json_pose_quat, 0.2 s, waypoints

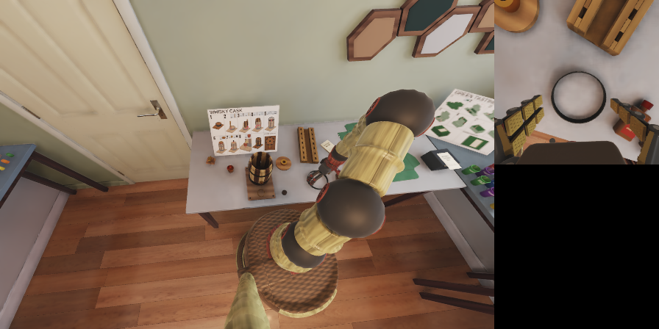R 332 -357 36, 0 0 -100, 22 -98 0, 132. Base. Camera 39 169 942, 48 -13 -87, -26 -97 0
{"arm": {"position": [0.332, -0.357, 0.036], "rotation": [0.002, -0.994, -0.111, 0.002], "gripper": 0.132}, "base": [0.000, 0.000, 0.000]}

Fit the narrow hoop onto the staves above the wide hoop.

{"arm": {"position": [0.333, -0.361, 0.024], "rotation": [0.001, -0.993, -0.115, -0.002]}}
